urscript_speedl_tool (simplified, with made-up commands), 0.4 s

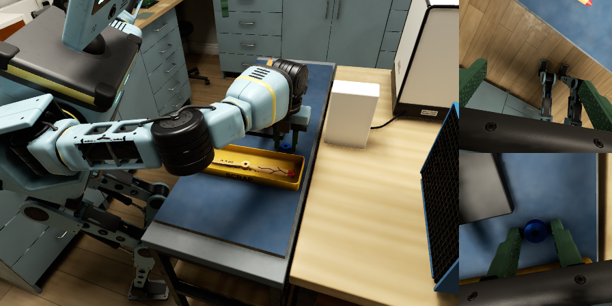R 107 553 633, 0 100 0, 94 0 -35, 37. L -41 304 1051, 0 100 0, 2 0 -100, 110. Base. Camera 577, -6 67 74, 100 9 0

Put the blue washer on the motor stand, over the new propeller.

right: speedl(in_tool([0.000, -0.002, 0.000, 0.01, 0.01, 0.00]), a=5)
right: rq_move(255)
left: speedl(in_tool([0.000, 0.000, 0.000, 0.00, 0.00, 0.00]), a=5)
left: rq_move(0)
set_base([0.000, 0.000, 0.000])
